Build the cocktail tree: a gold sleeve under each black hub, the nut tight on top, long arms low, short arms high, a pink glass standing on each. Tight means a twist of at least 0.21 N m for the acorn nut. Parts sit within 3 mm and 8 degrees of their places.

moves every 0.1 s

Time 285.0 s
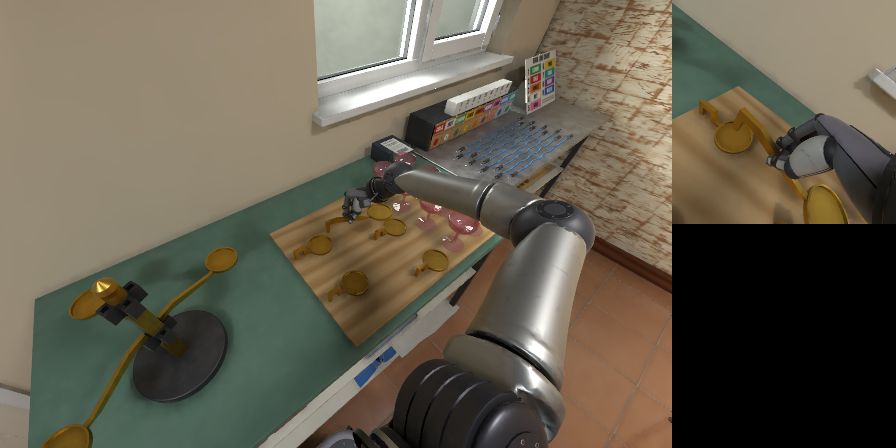C546 R504625379478596485444500583002t514530605i518545606m504544605r490542603e570563311 E463546

R454491438502517501500
R451492440502519500500
R449491441503520500500
R448492442502520500500
R448493442502519500500
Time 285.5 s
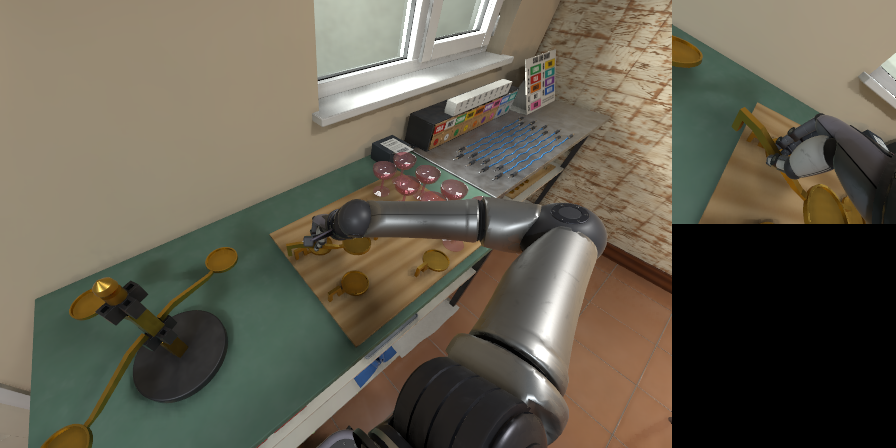C546 R482622353475597495469497595002t514530605i518545606m504544605r490542603e572563309 E463546

R448493442501519500500
R448493441501519500500
R448492441501519500500e414463524
R449491440501518500500e407469515
R450490439501518500500e404475505
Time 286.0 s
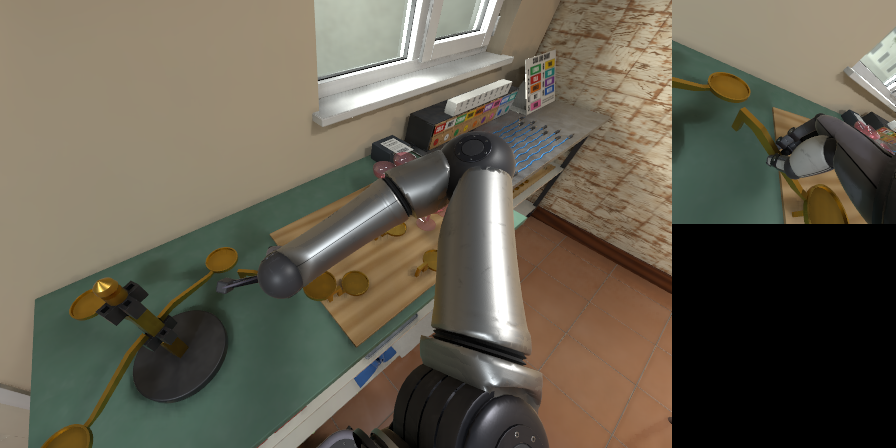C546 R460618327476597504497495600002t514530605i518545606m504544605r490542603e540543321 E463546

R452488437501517499500e405481494
R455486436501516499500e409487484
R459484436501514499500e419490477
R464483437500512499500e429493471
R472485446500509499500e445496473
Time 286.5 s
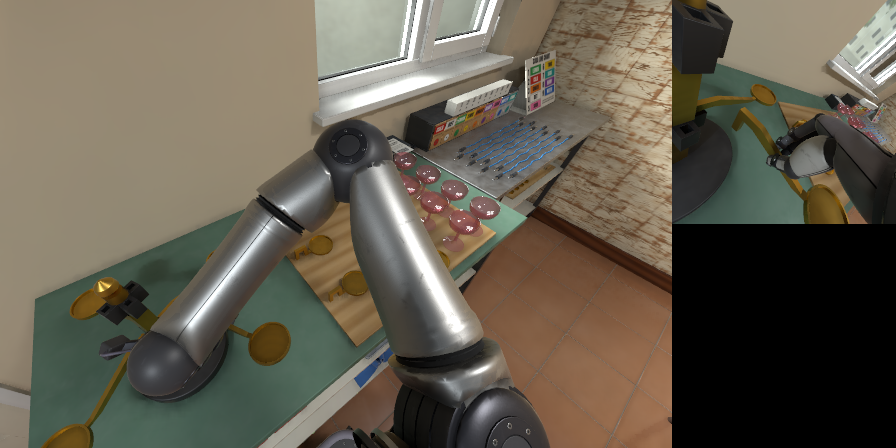C546 R442612300479597511520494598002t514530605i518545606m504544605r490542603e502537314 E463546

R481489459500506499500
R490494476500503500500
R495497489
hold
Rm500496498r501493496
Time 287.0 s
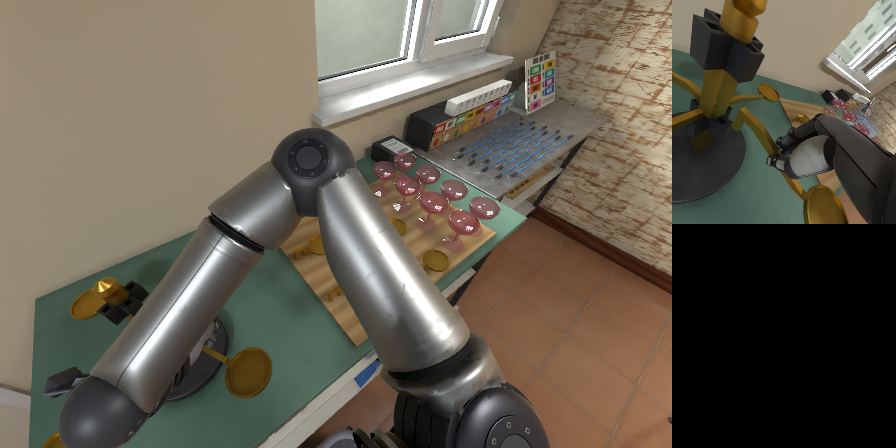C546 R438610292479597512524493597002t514530605i518545606m504544605r490542603e491536308 E463546

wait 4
R500500500
hold
R500500500
hold
hold
R495503501505499502500
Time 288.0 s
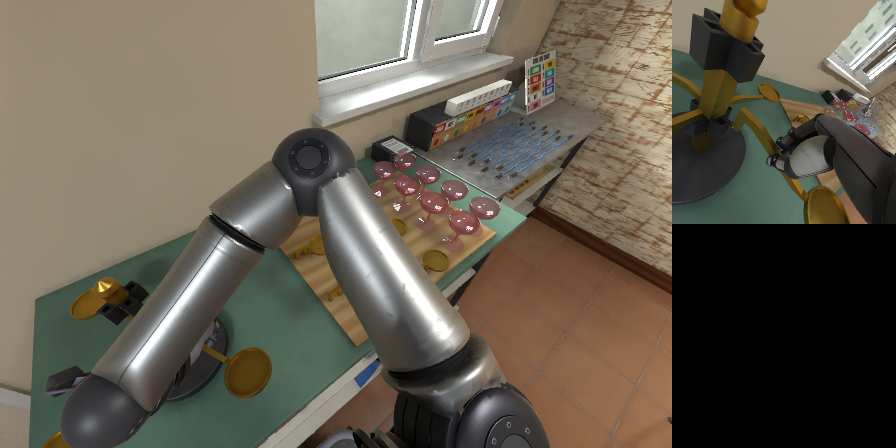C546 R438610292479597512524493597002t514530605i518545606m503544605r490541602e492536308 E463546

R490507503510497505500
R487509504513496505500
R487508503511497505500
R491505502507498503500
hold
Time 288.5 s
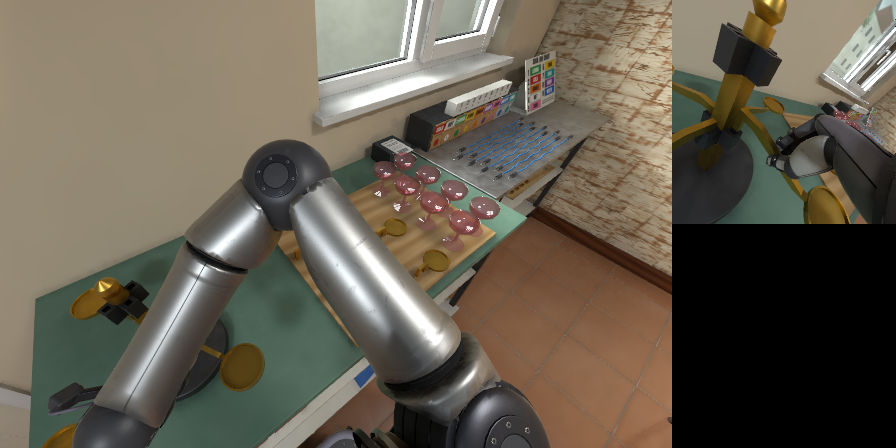C546 R433614294472593525521480596002t514530605i518545606m503544605r490541602e485537304 E463546

hold
Rt500528486r501494497
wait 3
R500501499
R500502500500499501500
R500503500
